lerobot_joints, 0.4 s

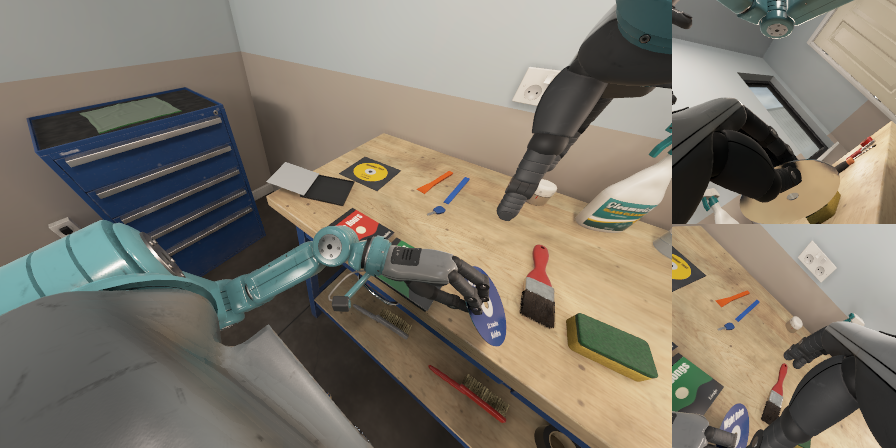R joints 134 6 -80 99 -90 100 -88, 407 46 310, 0 0 -100, 100 0 0, 96, tips 15 -12 123, 21 106 124, 4 106 125. L joints 12 26 -19 133 84 -42 -42, 383 12 117, 29 -79 -55, -19 51 -84, 0, tips 15 -41 123, 20 -52 125, 5 -54 124. Torso joints 279. Camera 139 55 436, 52 48 -71, 68 -73 0
{"right_j1.pos": 134.2, "right_j2.pos": 6.1, "right_j3.pos": -80.2, "right_j4.pos": 98.6, "right_j5.pos": -89.9, "right_j6.pos": 99.7, "right_j7.pos": -87.7, "right_grip.pos": 100, "right_thumb_x.pos": 15.0, "right_thumb_y.pos": -12.0, "right_thumb_z.pos": 123.1, "right_index_x.pos": 21.2, "right_index_y.pos": 105.6, "right_index_z.pos": 124.3, "right_middle_x.pos": 4.0, "right_middle_y.pos": 106.3, "right_middle_z.pos": 125.3, "left_j1.pos": 12.4, "left_j2.pos": 26.0, "left_j3.pos": -19.3, "left_j4.pos": 132.8, "left_j5.pos": 83.6, "left_j6.pos": -41.8, "left_j7.pos": -41.6, "left_grip.pos": 0, "left_thumb_x.pos": 14.9, "left_thumb_y.pos": -41.2, "left_thumb_z.pos": 122.9, "left_index_x.pos": 20.2, "left_index_y.pos": -52.1, "left_index_z.pos": 124.7, "left_middle_x.pos": 4.6, "left_middle_y.pos": -53.7, "left_middle_z.pos": 124.1, "t1.pos": 278.7}

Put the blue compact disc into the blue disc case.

{"right_j1.pos": 134.2, "right_j2.pos": 6.1, "right_j3.pos": -80.2, "right_j4.pos": 98.6, "right_j5.pos": -89.9, "right_j6.pos": 99.7, "right_j7.pos": -87.7, "right_grip.pos": 100, "right_thumb_x.pos": 15.0, "right_thumb_y.pos": -12.0, "right_thumb_z.pos": 123.1, "right_index_x.pos": 21.2, "right_index_y.pos": 105.6, "right_index_z.pos": 124.3, "right_middle_x.pos": 4.0, "right_middle_y.pos": 106.3, "right_middle_z.pos": 125.3, "left_j1.pos": 11.0, "left_j2.pos": 29.0, "left_j3.pos": -14.3, "left_j4.pos": 132.1, "left_j5.pos": 90.2, "left_j6.pos": -42.1, "left_j7.pos": -43.0, "left_grip.pos": 0, "left_thumb_x.pos": 16.4, "left_thumb_y.pos": -52.6, "left_thumb_z.pos": 118.7, "left_index_x.pos": 19.8, "left_index_y.pos": -42.4, "left_index_z.pos": 120.5, "left_middle_x.pos": 4.0, "left_middle_y.pos": -50.8, "left_middle_z.pos": 122.6, "t1.pos": 278.7}
